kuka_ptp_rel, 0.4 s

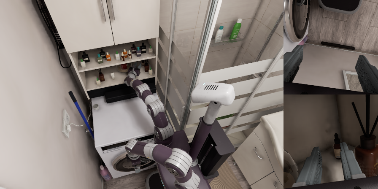R joints 75 41 34 47 -114 54 -51, 70 -874 1057, -55 -84 -3, -84 55 1, 34. L joints -48 11 -1 117 0 53 48, 281 -56 1000, 0 0 -100, 0 100 0, 94. Torso joints 630. Camera 293 330 2062, -13 -64 -76, -97 24 -4

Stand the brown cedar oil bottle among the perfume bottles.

R: PTP_REL {A1 2.09, A2 12.86, A3 -10.39, A4 -9.91, A5 5.97, A6 0.00, A7 -8.65}
R: GRIP(31.7)
L: PTP_REL {A1 0.07, A2 -0.07, A3 0.02, A4 0.09, A5 0.02, A6 -0.06, A7 -0.08}
